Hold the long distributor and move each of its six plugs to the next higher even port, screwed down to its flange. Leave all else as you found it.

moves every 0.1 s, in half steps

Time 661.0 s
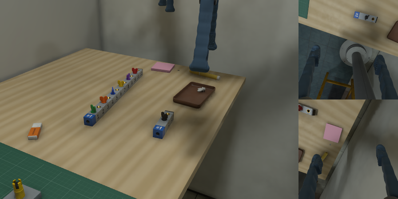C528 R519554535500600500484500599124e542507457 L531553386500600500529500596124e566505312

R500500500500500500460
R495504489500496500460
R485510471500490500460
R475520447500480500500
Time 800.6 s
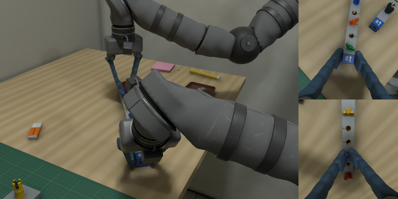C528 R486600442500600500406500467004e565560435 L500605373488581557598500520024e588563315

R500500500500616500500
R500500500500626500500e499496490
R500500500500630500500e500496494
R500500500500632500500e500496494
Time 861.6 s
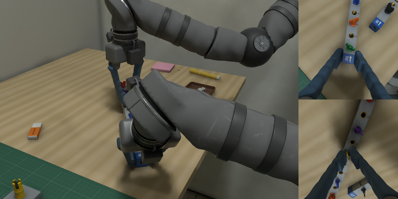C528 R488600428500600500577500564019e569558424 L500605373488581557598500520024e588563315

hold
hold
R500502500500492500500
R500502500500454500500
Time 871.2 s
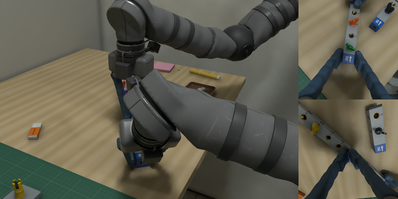C528 R493600406500600501594500465005e563560444 L500605373488581557598500520024e588563315

R502498499500362500500
R502498499500362500500
R502498499499364498500
R499498498499364498500
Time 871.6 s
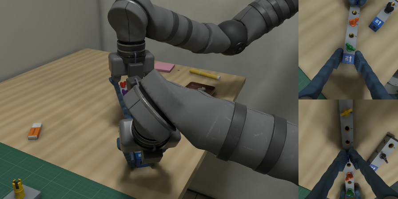C528 R493600406500600501591500541005e560558450 L500605373489581557598500519024e588563315

R499498498499370498523
R500498500500406500500
R502500499500448500500
hold
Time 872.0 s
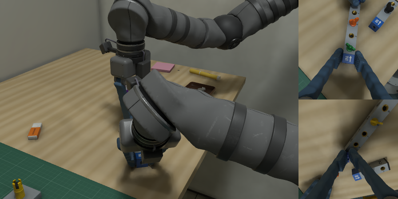C528 R493600406500600500554500584006e558556454 L500605373489581557598500519024e588563315

hold
hold
R499500502500508500500
R500500500500546500500
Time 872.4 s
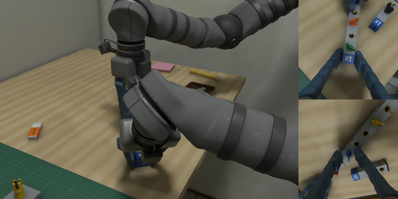C528 R493600405500600500553500585029e558556454 L500605373489581557598500519024e588563315

R500500500500592500500
R500500500500628500500
R500500500500644500500
R500500500500648500500e519516463
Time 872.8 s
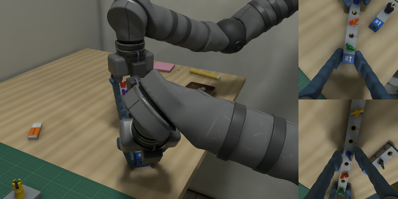C528 R493600406500600500591500542029e560558450 L500605373489581557598500519024e588563315

R500500500500650500500e518514462
R501500502500650500500e518514462
R500500500502650499500e521514457
R500500500502650499500
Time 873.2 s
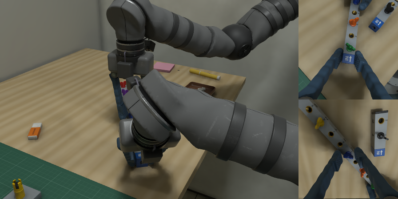C528 R493600406500600499592499461029e563560443 L500605373489581557598500519024e588563315

R500500500502650499500
R500502500502648501500
R500500500502648501500
R500500500502648501500e519500451
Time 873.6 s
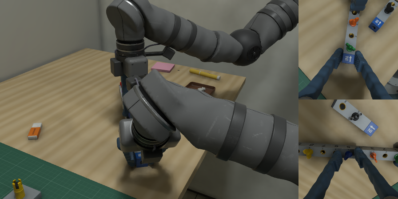C528 R493600406500600499532499405029e567561435 L500605373489581557598500519024e588563315

R500500500502650499500e518498453
R500500500502650499500e517496456
R502500499502650499500e517494456
R500500500502650499500e515492458
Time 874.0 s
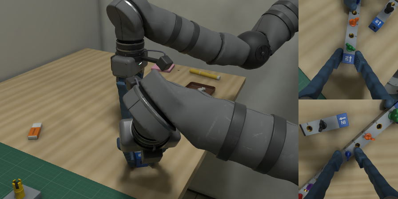C528 R493600406500600500451500413029e569561427 L500605373489581557598500519024e588563315

R500500500502650499500e509496474
R500500500502650499500e506496486
R500500500502650499500e504498491
R500500500500650500500e501500498
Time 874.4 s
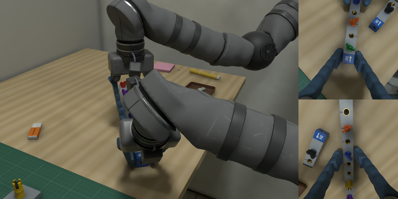C528 R493600406500600500402500478029e570560424 L500605373489581557598500519024e588563315

R499500498500650500500e501500498
R500500500500650500500e499502504
R500500500500650500500e500500500
R500500500500650500500e499502504
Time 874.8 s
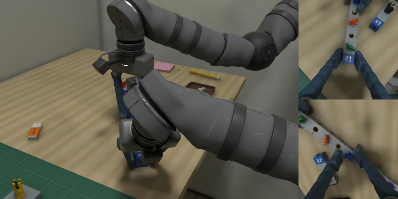C528 R493600406500600500418500558029e571560424 L500605373489581557598500519024e588563315

R500500500500650500500e500500500
R500500500500650500500e499500502
R500500500500642500500e501498496
R500500500500602500500
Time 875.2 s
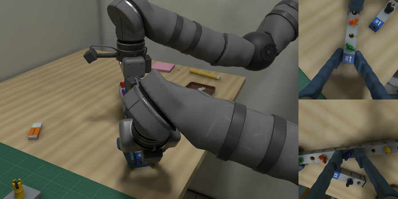C528 R493600406500600500488500599029e571560424 L500605373489581557598500519024e588563315

R500500500500558500500
hold
R500500500500506500471
hold
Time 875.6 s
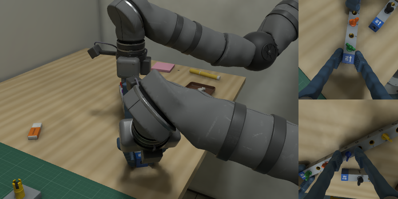C528 R493600406500600500513500599029e571560423 L500605373489581557598500519024e588563315

hold
hold
hold
hold
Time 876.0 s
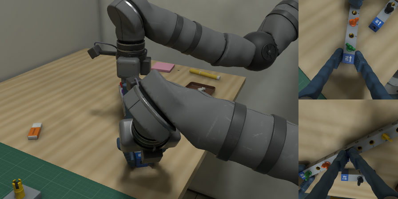C528 R493600406500600500513500599005e571560423 L500605373489581557598500520024e588563315

hold
hold
R500498500500454500500
R500498500500406500500e491504521
R500498500500368500500e487506535
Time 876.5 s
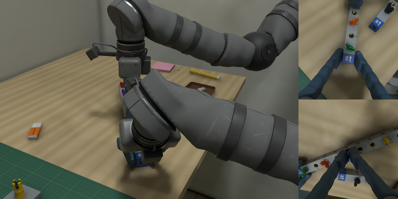C528 R493600406500600500494500600005e571560424 L500605373489581557598500520024e588563315

R500498500500354500500e485506542
R500498500500352500500e483506544
R500498500500350500500e482504547
R500498500500350500500e481502549
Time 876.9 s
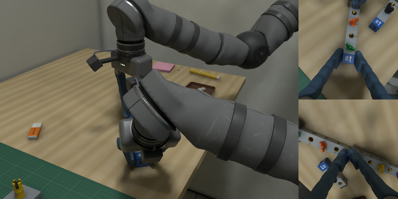C528 R493600406500600500423500564005e568561431 L500605373488581557598500520024e588563315

R500498500500350500500e479500550
R500498500500350500500e479496552
R500498500500350500500e479494550
R500498500500350500500e479492550
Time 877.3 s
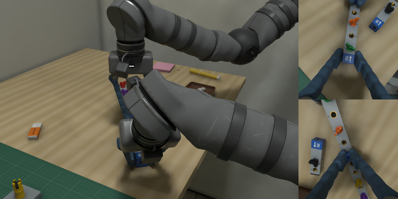C528 R493600406500600500401500485005e565561439 L500605373488581557598500520024e588563315

R500498500500350500500e478488548
R500498500500350500500e478486548
R500498500500350500500e478484546
R501498502500352500500e484486538
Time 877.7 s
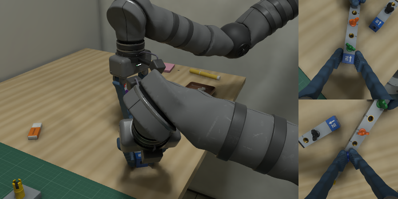C528 R493600406500600500445500416005e562559446 L500605373488581557598500520024e588563315

R501498502500352500500e490490524
R500498500500352500500e494496510
R500498500500350500500e499498502
R500498500500350500500e497496505
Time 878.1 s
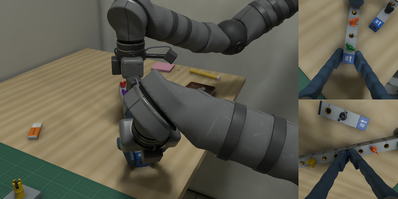C528 R493600406500600500525500403005e560558449 L500605373489581557598500520024e588563315

R500498500500350500500e497498505
R500498500500350500500e497498505
R500498500500350500500e498498501
R500498500500350500500e500498500
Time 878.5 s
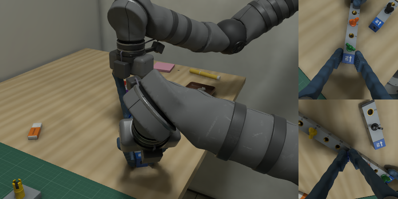C528 R493600406500600500589500453005e560558450 L500605373489581557598500520024e588563315

R500498500500350500500e499498498
R500498500500350500500e499498502
R500498500500350500500
R500498500500350500500
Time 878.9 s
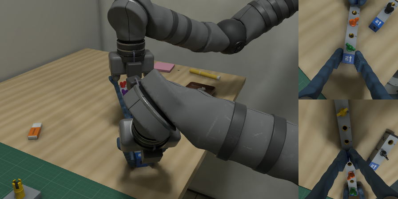C528 R493600406500600500594500535005e560558451 L500605373489581557598500520024e588563315

R500498500500356500523
R501498502500396500500
R501500502500442500500
hold
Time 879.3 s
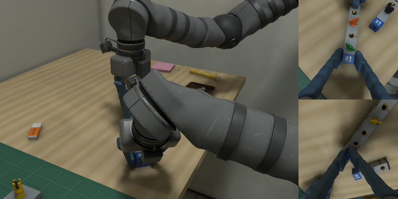C528 R493600406500600500554500584011e558555455 L500605373488581557598500520024e588563315

R500500500
hold
R500500500500508500500
R500500500500546500500
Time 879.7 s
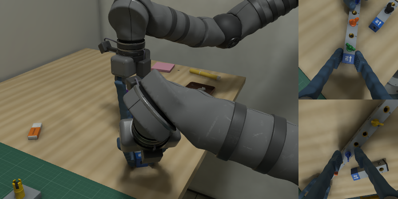C528 R493600406500600500553500585029e558555455 L500605373489581557598500520024e588563315

R500500500500592500500
R500500500500628500500
R500500500500644500500
R502502499500648500500
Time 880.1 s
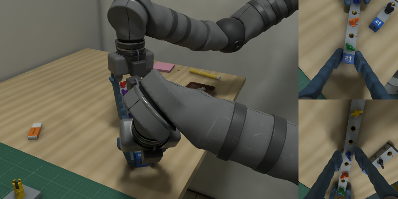C528 R493599406500600500591500542029e560558450 L500605373489581557598500520024e588563315

R502500499500650500500
R502500499502650499500
R500500500502650499500
R500500500502648499500
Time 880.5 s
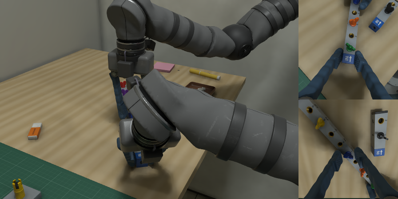C528 R493599406500600500592500460029e563560443 L500605373489581557598500520024e588563315

R500502500500648500500e520508453
R500502500500650500500e520506455
R500500500502650499500e520502453
R499500498502650499500e519498449
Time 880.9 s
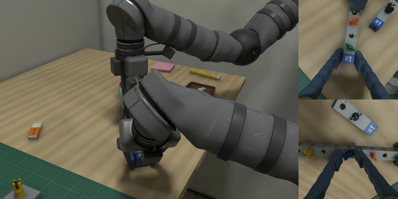C528 R493599406500600499532499405029e566561435 L500605373489581557598500520024e588563315

R499500498502648499500e519496449
R500500500502648499500e517496451
R500500500502650499500e517494456
R500500500502650499500e515492458
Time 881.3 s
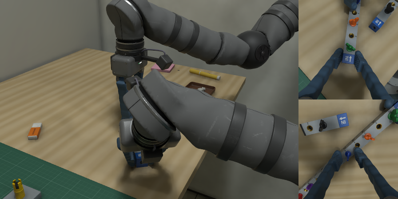C528 R493599406500600499451499413029e569561428 L500605373489581557598500520024e588563315

R500500500502650499500e512494468
R500500500502650499500e506496484
R500500500502650499500e502498493
R500500500502650499500e501502502
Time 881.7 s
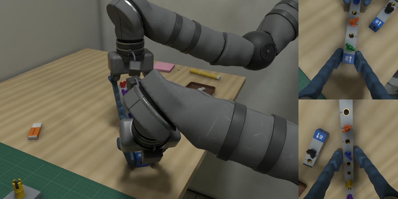C528 R493599406500600499402500478029e570560424 L500605373489581557598500520024e588563315

R500500500502650499500e500500500
R500500500500650500500e499502504
R500500500500650500500e503500495
R500500500500650500500e501500502
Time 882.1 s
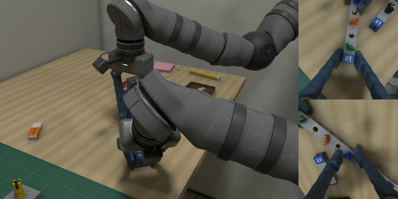C528 R493599406500600500418500557029e570560424 L500605373489581557598500520024e588563315

R500500500500650500500e501498496
R500500500500650500500e497500505
R500500500500642500500e500500500
R500500500500604500500
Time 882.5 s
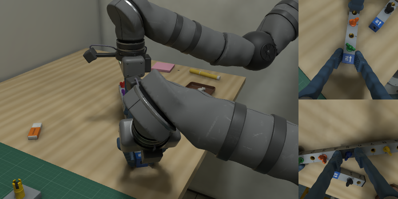C528 R493599406500600500487500599029e570560424 L500605373489581557598500520024e588563315

hold
hold
R500500500500506500471
hold
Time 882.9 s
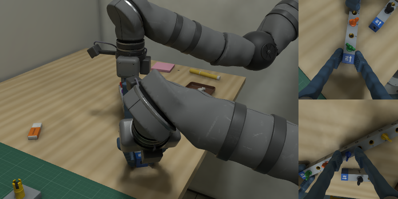C528 R493599406500600500513500599029e571560423 L500605373489581557598500520024e588563315

hold
hold
hold
hold
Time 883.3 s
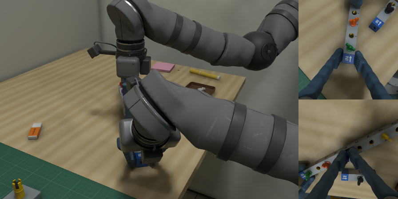C528 R493600406500600500513500599004e571560423 L500605373488581557598500520024e588563315

hold
hold
R500500500500452500500
R500500500500406500500e492506523
R500500500500368500500e489508534
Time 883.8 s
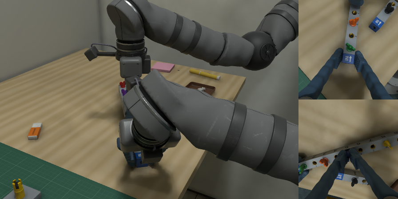C528 R493600406500600500484500599004e570560424 L500605373488581557598500520024e588563315

R500500500500356500500e485508542
R500500500500352500500e483506544
R500500500500350500500e482504547
R500500500500350500500e481502549
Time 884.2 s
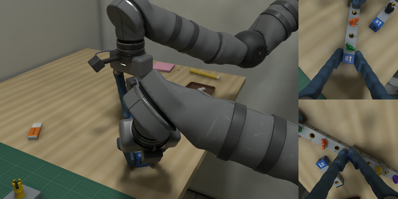C528 R493600406500600500417500555004e568561431 L500605373488581557598500520024e588563315

R500498500500350500500e479500550
R500500500500350500500e479496550
R500500500500350500500e479494550
R500500500500350500500e479490550
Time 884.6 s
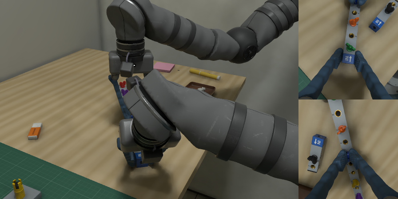C528 R493599405500600500403500475004e565561439 L500605373488581557598500520024e588563315

R500500500500350500500
R500500500500350500500
R500500500500350500500
R501500502500350500500
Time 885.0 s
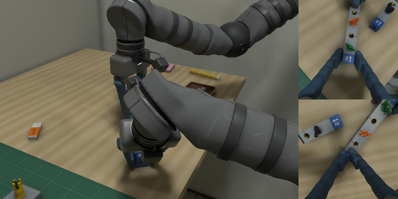C528 R493599405500600500454500411004e561559446 L500605373488581557598500520024e588563315

R501500502500350500500e489490526
R501500502500350500500e494494514
R500500500500352500500e499498502
R500500500500352500500e500498500
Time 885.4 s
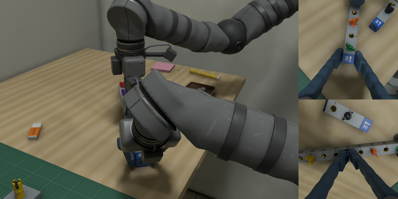C528 R493599406500600500535500406004e560558450 L500605373488581557598500520024e588563315

R500500500500350500500e499500498
R500500500500350500500e499500498
R500500500500350500500e499500498
R500500500500350500500e499500498
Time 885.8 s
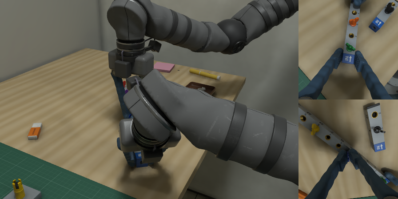C528 R493599406500600500593500463004e560558450 L500605373488581557598500520024e588563315

R500500500500350500500e500500500
R500500500500350500500e496496507
R500500500500350500500e491490519
R500500500500350500500
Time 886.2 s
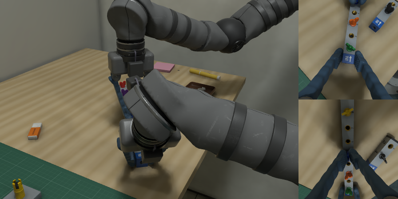C528 R493599406500600500590500544004e560557451 L500605373488581557598500520024e588563315

R500500500500356500523
R500500500500396500500
R500500500500442500500
hold
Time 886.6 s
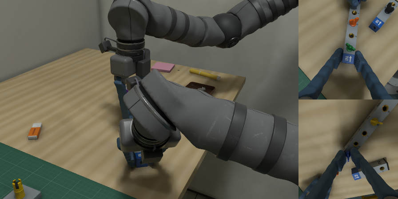C528 R493599406500600500553500585024e557555455 L500605373488581557598500520024e588563315

hold
hold
R500500500500508500500
R500500500500546500500
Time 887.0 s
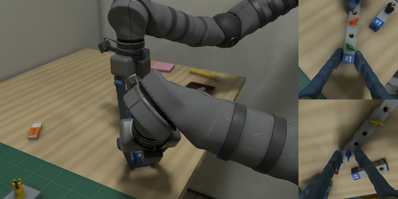C528 R493599406500600500554500584029e557555455 L500605373488581557598500520024e588563315

R502500499500592500500
R502500499500628500500
R500500500500644500500
R500500500500648500500
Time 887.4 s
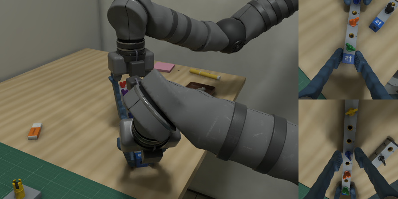C528 R493599405500600500595500532029e560558451 L500605373488581557598500520024e588563315

R500500500500650500500
R500500500502650499500
R500500500502650499500
R500500500502650499500e518510455
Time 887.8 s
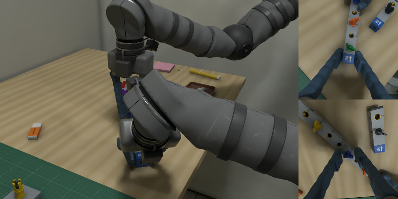C528 R493599406500600500587500451029e563560443 L500605373488581557598500520024e588563315

R500500500502648499500e519508457
R500502500502648499500e520506455
R500502500502648499500e521504450
R500500500502650501500e523502448
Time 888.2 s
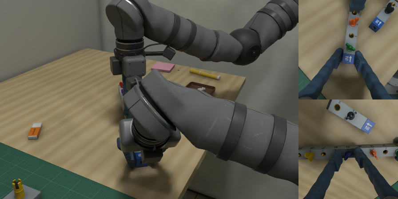C528 R493599406501600499522499403029e566561436 L500605373488581557598500520024e588563315

R500500500502650501500e521500450
R500500500502650501500e519498451
R500500500502650499500e518494453
R502500499502650499500e515492458
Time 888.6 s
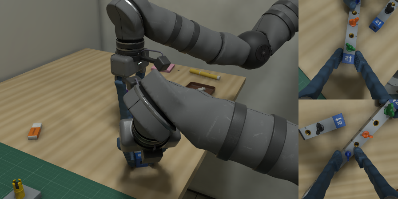C528 R493599406500600500442500418029e569561428 L500605373488581557598500520024e588563315

R502500499500650500500e512494468
R500500500502650499500e506498484
R500500500502650499500e505498488
R500500500502650499500e499500498
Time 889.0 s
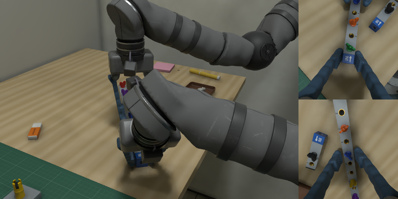C528 R493599406500600500401500488029e570560424 L500605373488581557598500520024e588563315

R499500498500650500500e503498495
R500500500500650500500e499502504
R500500500500650500500e501500498
R500500500500650500500e498502507
